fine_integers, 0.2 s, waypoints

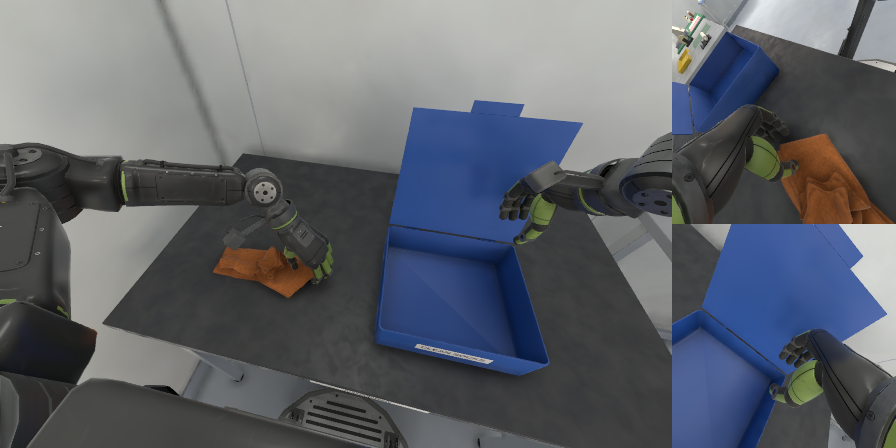R 449 -240 1002, 0 0 -100, 100 10 0, 42, tips 15 18 124, 21 75 125, 4 75 125, -13 76 122, -28 77 109. L 375 144 836, 4 12 -99, 30 95 12, 41, tips 15 -19 125, 21 -75 125, 4 -75 125, -13 -75 122, -28 -78 109. Base. Head 11 49. Camera 98 14 1342, 64 13 -75, 20 -98 0
44920,-23981,100151,-21085,-23257,-22,4180,1507,1822,12400,2112,7526,12521,410,7478,12507,-1285,7555,12208,-2765,7713,10894,37516,14366,83556,4698,30786,1905,4148,1498,-1862,12458,2093,-7488,12537,369,-7533,12505,-1263,-7549,12200,-2756,-7783,10945,0,0,0,2006,8516

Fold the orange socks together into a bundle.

45024,-23833,100125,-21055,-23347,70,4200,1518,1803,12401,2110,7532,12518,413,7484,12503,-1282,7561,12205,-2759,7731,10893,37569,14404,81846,4696,30761,1869,4124,1511,-1840,12459,2089,-7407,12535,372,-7538,12501,-1260,-7553,12197,-2751,-7799,10943,1,-2,-4,1988,8506
